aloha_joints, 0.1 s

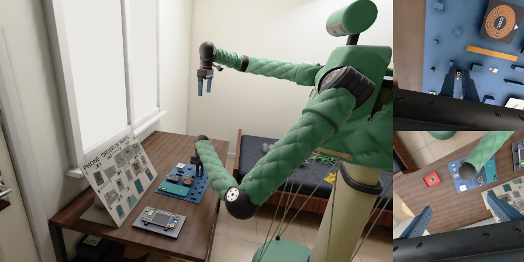R joints 93 22 -82 106 -86 98 -95, 681 81 504, 0 0 -100, 0 100 0, 110. L joints 31 34 -56 104 44 -94 -31, 654 130 21, 0 0 -100, 100 9 0, 15. Torso joints 827. Camera 262 1160 720, 36 -86 -36, -91 -41 6
[0.547, 0.589, -0.984, 1.816, 0.764, -1.639, -0.540, 0.14, 1.616, 0.379, -1.428, 1.849, -1.493, 1.713, -1.664, 1.00, 0.827]

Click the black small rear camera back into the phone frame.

[0.545, 0.587, -0.985, 1.811, 0.761, -1.635, -0.540, 0.14, 1.616, 0.379, -1.428, 1.849, -1.493, 1.713, -1.664, 1.00, 0.827]
